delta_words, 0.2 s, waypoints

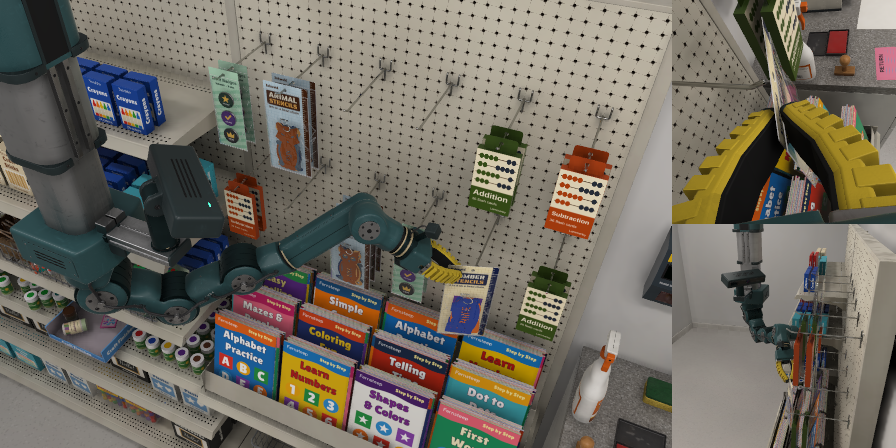R 249 951 930, 82 57 -6, -9 2 -100, 0. Base. Camera 2253, 0 66 75, 100 1 0

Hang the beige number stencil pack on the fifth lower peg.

R right 0
